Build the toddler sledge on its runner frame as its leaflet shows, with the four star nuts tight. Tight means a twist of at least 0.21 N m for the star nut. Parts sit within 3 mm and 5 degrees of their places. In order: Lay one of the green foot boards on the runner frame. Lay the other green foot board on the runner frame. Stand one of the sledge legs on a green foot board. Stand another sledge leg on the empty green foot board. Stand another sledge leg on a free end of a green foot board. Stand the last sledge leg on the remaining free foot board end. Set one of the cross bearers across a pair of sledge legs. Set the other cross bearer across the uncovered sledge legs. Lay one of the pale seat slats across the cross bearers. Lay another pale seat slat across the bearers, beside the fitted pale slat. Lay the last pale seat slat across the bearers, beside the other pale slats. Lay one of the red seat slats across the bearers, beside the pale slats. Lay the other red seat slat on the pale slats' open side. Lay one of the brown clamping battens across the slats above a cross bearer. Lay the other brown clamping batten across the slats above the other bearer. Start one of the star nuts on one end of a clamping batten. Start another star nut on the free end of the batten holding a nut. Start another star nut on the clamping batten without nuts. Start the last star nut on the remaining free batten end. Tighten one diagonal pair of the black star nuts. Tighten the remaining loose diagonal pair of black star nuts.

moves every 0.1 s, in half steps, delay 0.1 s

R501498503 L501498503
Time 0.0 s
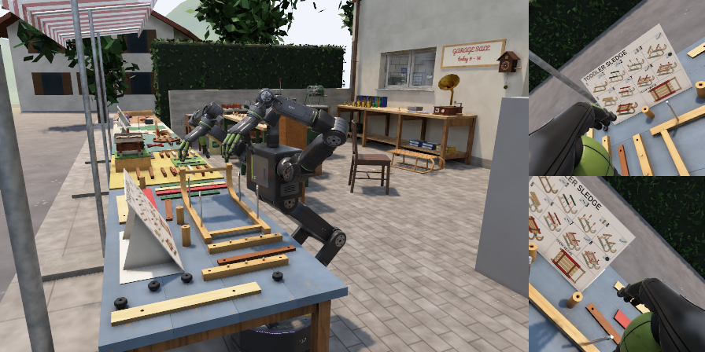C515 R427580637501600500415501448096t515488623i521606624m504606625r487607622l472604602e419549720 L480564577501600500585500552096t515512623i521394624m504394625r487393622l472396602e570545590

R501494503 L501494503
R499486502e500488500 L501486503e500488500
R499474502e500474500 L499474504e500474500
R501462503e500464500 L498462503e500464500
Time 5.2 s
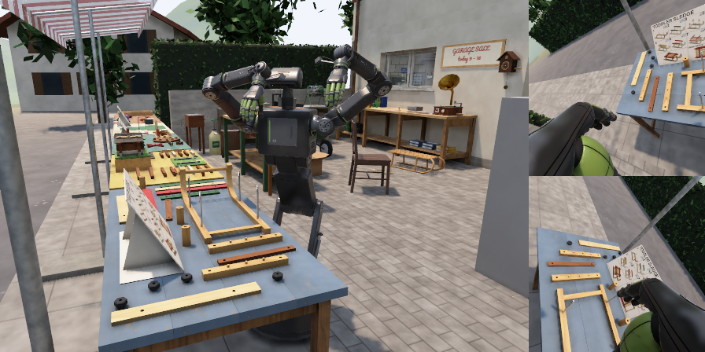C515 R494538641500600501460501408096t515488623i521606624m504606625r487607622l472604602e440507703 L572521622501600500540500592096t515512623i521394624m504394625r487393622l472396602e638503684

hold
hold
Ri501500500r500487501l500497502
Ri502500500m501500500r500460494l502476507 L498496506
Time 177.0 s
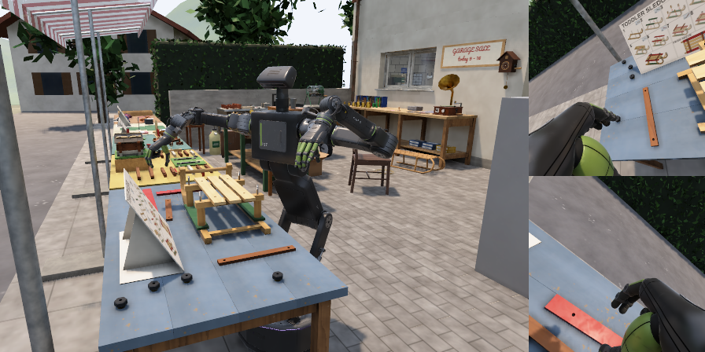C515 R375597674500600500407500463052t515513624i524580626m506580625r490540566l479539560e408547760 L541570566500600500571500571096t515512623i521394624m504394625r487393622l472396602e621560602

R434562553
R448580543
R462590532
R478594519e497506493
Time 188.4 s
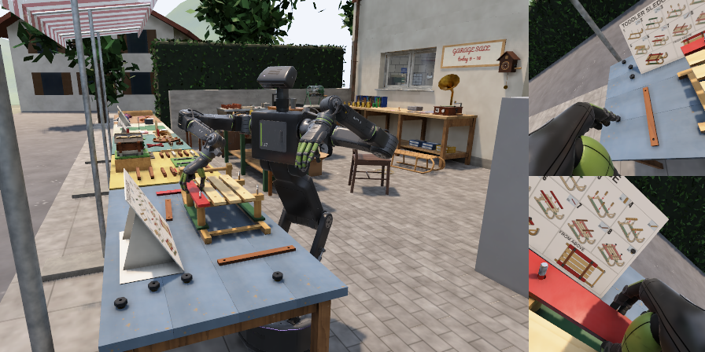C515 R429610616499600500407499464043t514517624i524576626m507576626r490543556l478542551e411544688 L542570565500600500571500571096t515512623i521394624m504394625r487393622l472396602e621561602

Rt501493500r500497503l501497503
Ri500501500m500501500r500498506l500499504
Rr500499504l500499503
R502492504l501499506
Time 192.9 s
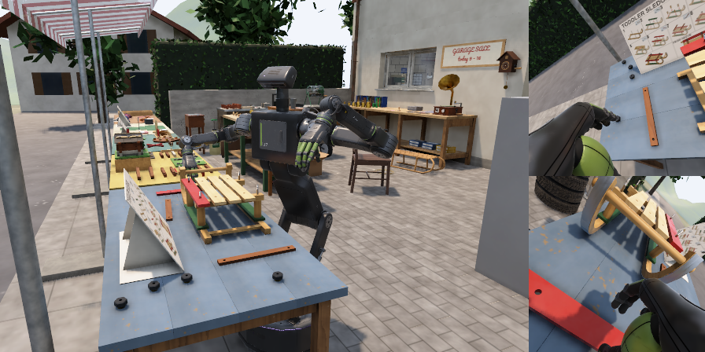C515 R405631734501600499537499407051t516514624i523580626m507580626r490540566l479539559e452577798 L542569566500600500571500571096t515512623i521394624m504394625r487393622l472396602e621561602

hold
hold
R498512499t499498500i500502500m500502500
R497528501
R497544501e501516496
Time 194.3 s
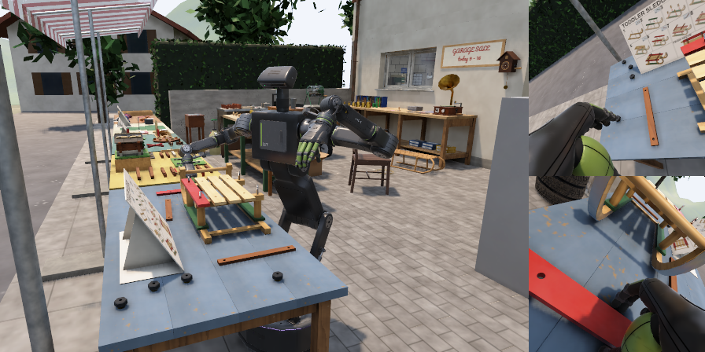C515 R404643733501600500537499407056t515511624i523582626m507582626r490540566l479539559e450579796 L542569566500600500571500571096t515512623i521394624m504394625r487393622l472396602e621560602

Ri500495500m500495500
Ri500495500m500495500
Ri500495500m500495500
Ri500499500m500494500
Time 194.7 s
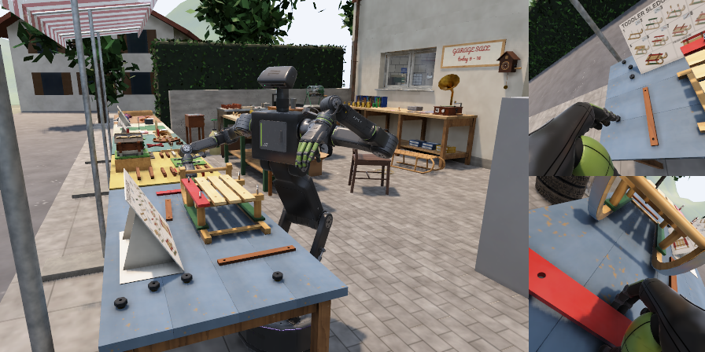C515 R404643734501600500537500407049t515512624i523576626m506576626r490540566l479539559e450579796 L542569566500600500571500571096t515512623i521394624m504394625r487393622l472396602e621560602

Rt500501500m500494500
Rt500502500i500499500m500499500
Rt501518498i499491498m500493497r500500499l500501499
Rt502535492i499483496m499486494r500500497l500500498
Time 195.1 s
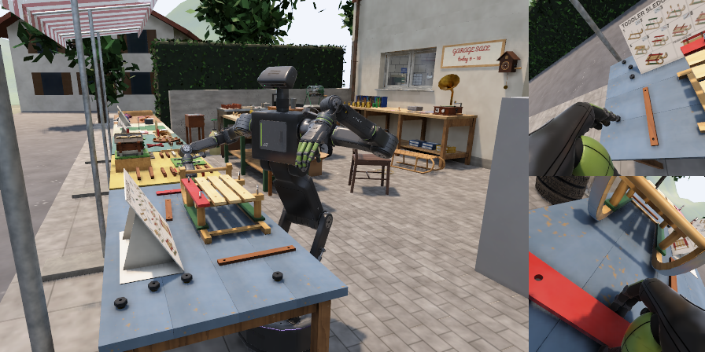C515 R404643733501600500537499407047t515512624i523575626m506572626r490540566l479539559e450579796 L542569566500600500571500571096t515512623i521394624m504394625r487393622l472396602e621560602

R500504500t504546486i498479494m499481492l501500497
R501490498i498482495r500500497l501500497
R501470498t504546484i498480494m500480492r500500497
R501438498i498478493r500500497l500500498
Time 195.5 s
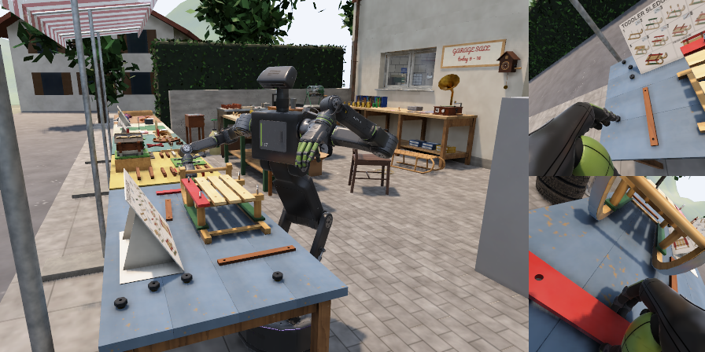C515 R404643734501600500537500407040t515515624i523570625m506570624r490540563l479539556e450579796 L542569566500600500571500571096t515512623i521394624m504394625r487393622l472396602e621560602

R501412498t504544484r500500497l500500498e507488507
R501398498l500500498e504488505
R504392498500498500500r500501497l500501498e498486503
R509392489500494500500e489480502
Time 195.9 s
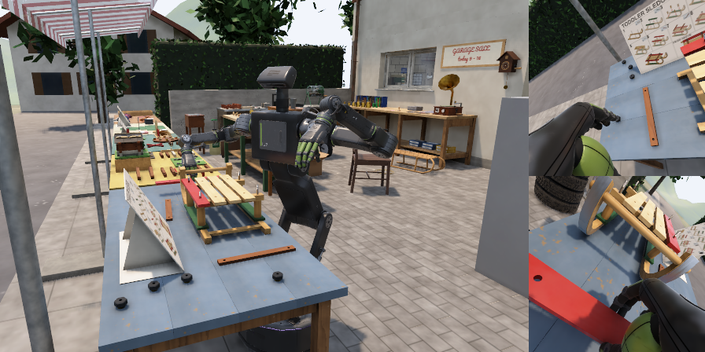C515 R404626733501600499537499407040t515516624i524570625m507570625r490540559l479539554e452577798 L542569566500600500571500571096t515512623i521394624m504394625r487393622l472396602e621560602

R515394481500492500500e479484496
R524398470501486498500r499501499l500501499e469484492
R534406460501480498500e459484485
R545420446500474500500
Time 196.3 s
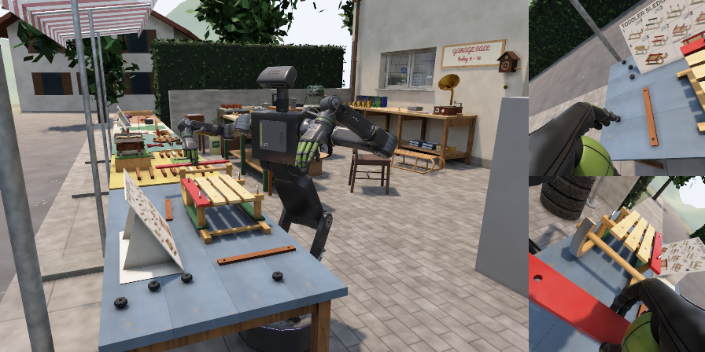C515 R408604730500600499543499410040t515516624i524570625m507570625r490541557l479540552e448573797 L542569566500600500571500571096t515512623i521394624m504394625r487393622l472396602e621560602

R554432435500470500500r500501499l500501499
R562450428501466498500
R565466423499464497500
R566480421498464499500
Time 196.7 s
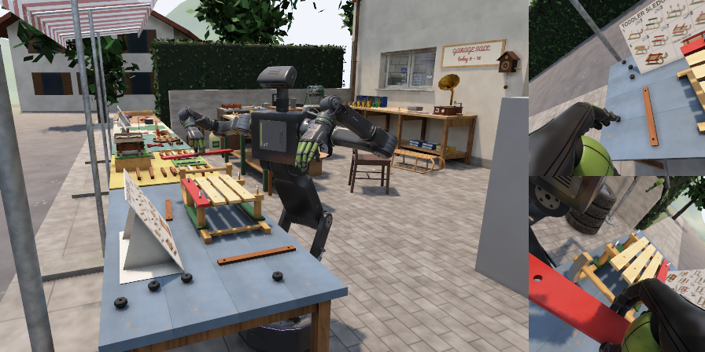C515 R419589717500600500561500421039t515516624i524570625m507570625r490542556l478542551e437567792 L542569566500600500571500571096t515512623i521394624m504394625r487393622l472396602e621560602

R566490421498464499500
R566496421498462499500
R567498420498462499500
R567498420498464499500
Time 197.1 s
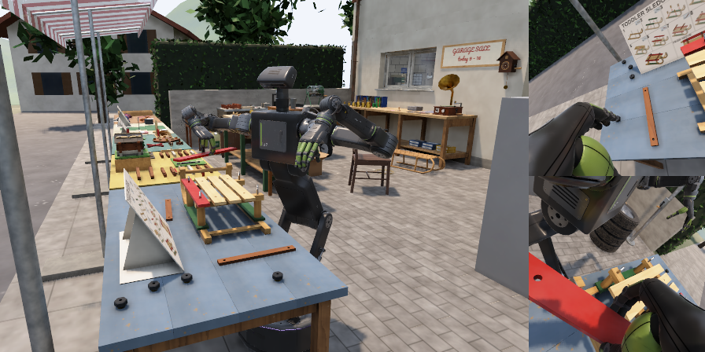C515 R433587700501600500581499441040t515516624i524570625m507570625r490542556l478542551e422558782 L541569566500600500571500571096t515512623i521394624m504394625r487393622l472396602e621560602

R567498420498464499500
R566498421498462499500e442442385
R566498421497462501500e453440376
R566498421497464501500t506544484e466446363
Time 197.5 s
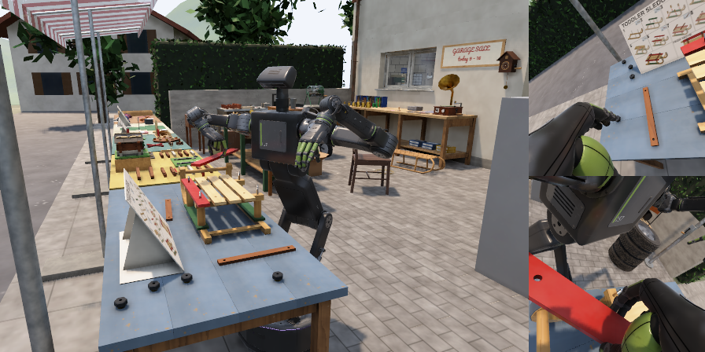C515 R448587683502600501594499466040t515516624i524570625m507570625r490542556l478542551e408546760 L541570566500600500571500571096t515512623i521394624m504394625r487393622l472396602e621560602

R567500420498464499500e476456358
R567498420498464499500e491462353
R566498421498464499500e505474355
R566498421498462499500e517480358
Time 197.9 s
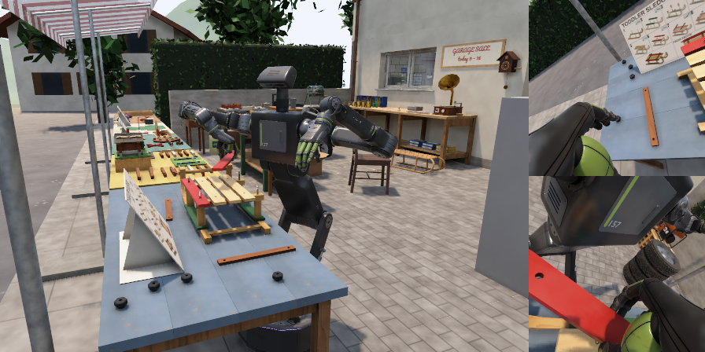C515 R462587666502600501600498493040t517516624i524570625m507570625r490542556l478542551e402535729 L541570565500600500571500571096t515512623i521394624m504394625r487393622l472396602e621560602

R567498424497462501500
R567500424497464501500
R562506428498466499500e549504379
R549522444498472499500
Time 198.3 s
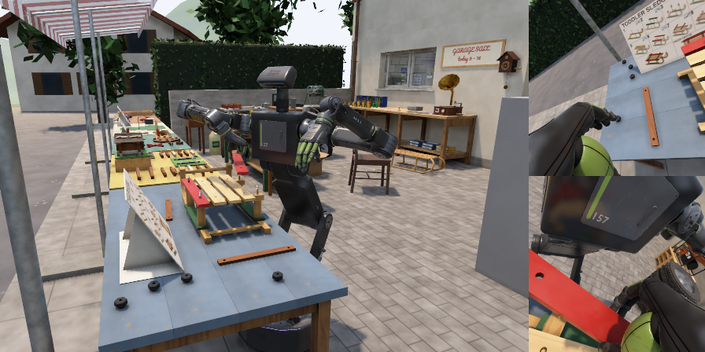C515 R477587648501600501598498521040t517516624i524570625m507570625r490542556l478542551e408533699 L542570565500600500571500571096t515512623i521394624m504394625r487393622l472396602e621561602

R534538463498480499500
R517542482498490499500
R506534494499496502500
R502518501t503544484m498479492
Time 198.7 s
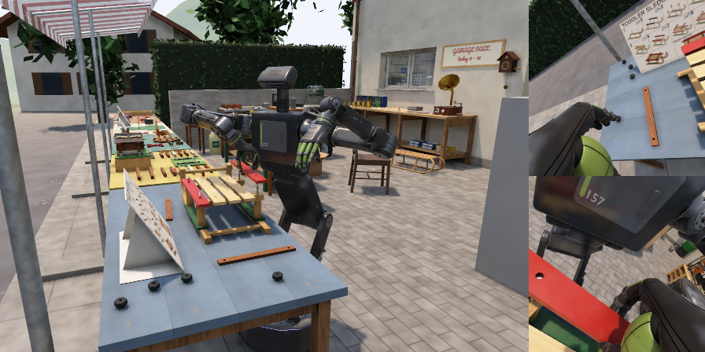C515 R485594639502600502593497536040t517516624i524570625m507570625r490542556l478542551e415537683 L542570565500600500571500571096t515512623i521394624m504394625r487393622l472396602e621560602

hold
R498498503
hold
hold
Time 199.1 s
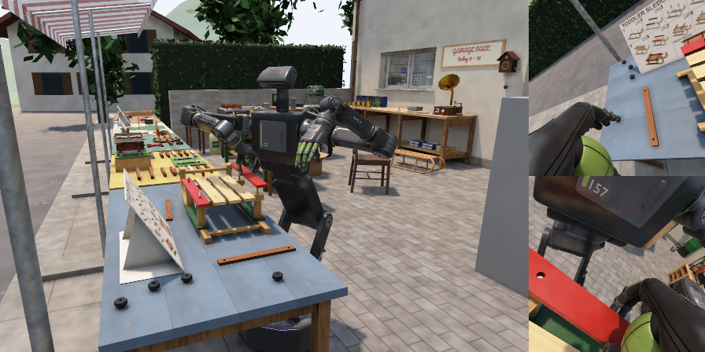C515 R485597638501600502593498537039t516516624i523570625m506570625r490542556l478542551e416539682 L542570565500600500571500571096t515512623i521394624m504394625r487393622l472396602e621560602

hold
R499498504
R500498507
hold
R499496504
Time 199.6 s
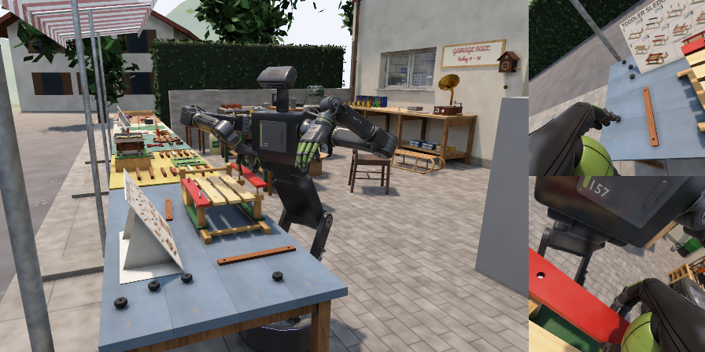C515 R485597639501600502593498537039t516516624i523570625m506570625r490542556l478542551e415539682 L542570565500600500571500571096t515512623i521394624m504394625r487393622l472396602e621560602

hold
hold
R501502503498498499500t502544484i498478493
R502506504
R504506505497496501500
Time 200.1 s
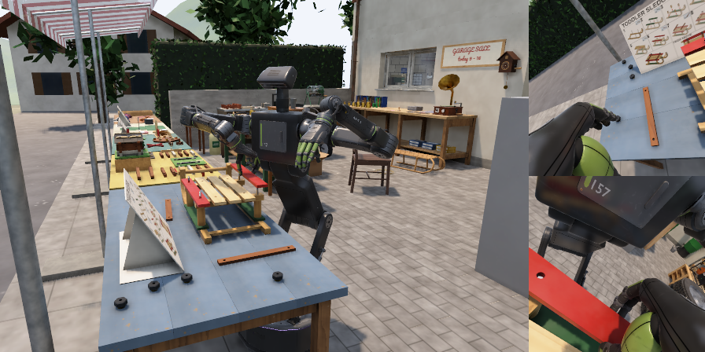C515 R485597639502600501593498538039t515516624i523570625m506570625r490542556l478542551e415539682 L542570565500600500571500571096t515512623i521394624m504394625r487393622l472396602e621560602

R502506504e503498495
R502506504e503500495
R501506503e502500497
R501506503
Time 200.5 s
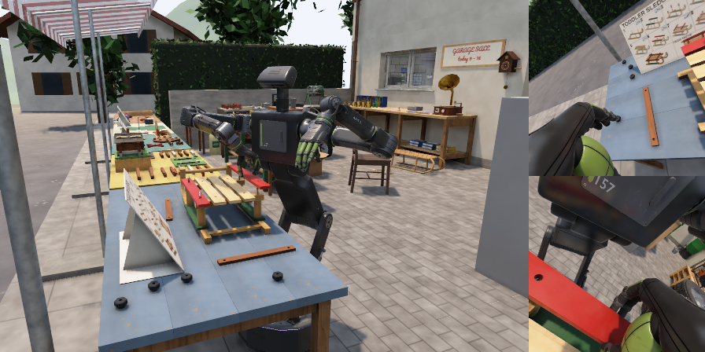C515 R486599639501600500592499539039t514516624i523570625m506570625r490542556l478542551e416539682 L542570565500600500571500571096t515512623i521394624m504394625r487393622l472396602e621561602

R499504502
R499506502
R499508502500498500500
hold
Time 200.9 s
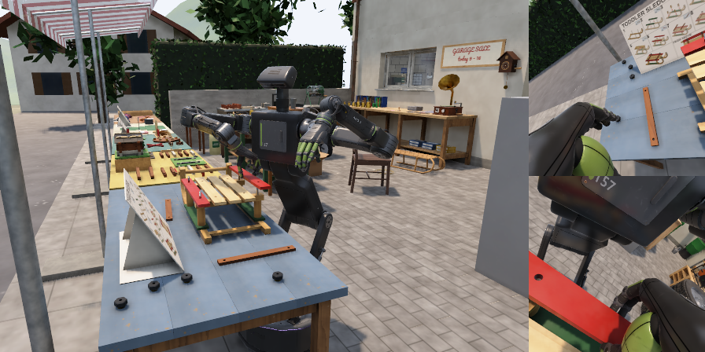C515 R486600639501600500592499539039t514516624i523570625m506570625r490542556l478542551e416540682 L542570566500600500571500571096t515512623i521394624m504394625r487393622l472396602e621561602

hold
R498500503
R498492503500502500500
R499490502500504500500
R501492503501506498500
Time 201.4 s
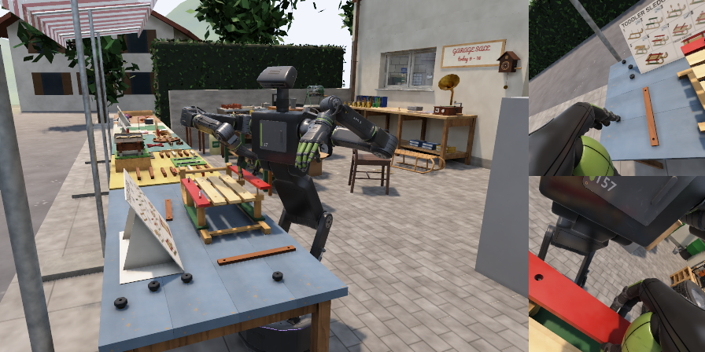C515 R485599639501600500592499539039t514516624i523570625m506571625r490542556l478542551e416540682 L542570565500600500571500571096t515512623i521394624m504394625r487393622l472396602e621561602

R499494504
hold
hold
hold
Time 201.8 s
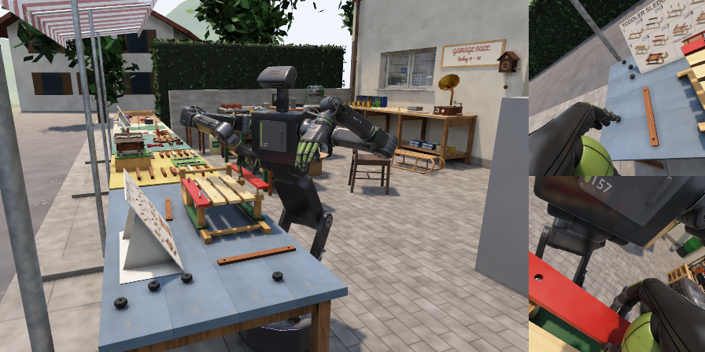C515 R485599639502600501593498537039t514516624i523570625m506571625r490542556l478542551e415540683 L542570565500600500571500571096t515512623i521394624m504394625r487393622l472396602e621561602

R499498504497502501500
R501500506
R499502504
R499502504
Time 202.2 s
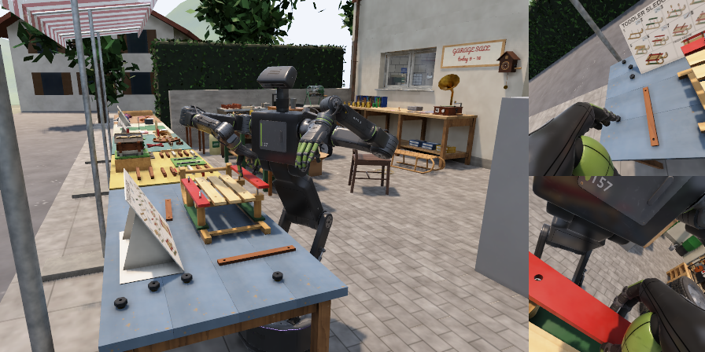C515 R485599639502600500593499536039t514516624i523570625m506571625r490542556l478542551e415539683 L542570565500600500571500571096t515512623i521394624m504394625r487393622l472396602e621561602

R498502503
R497500501
R499498502
R502498504t505544484
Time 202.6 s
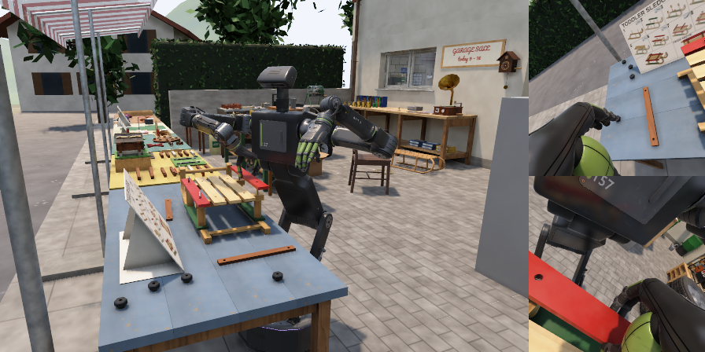C515 R485600639502600500593498536039t514516624i523570625m506571625r490542556l478542551e415540683 L542570565500600500571500571096t515512623i521394624m504394625r487393622l472396602e621561602

R504500505
R504500505
hold
R498498503
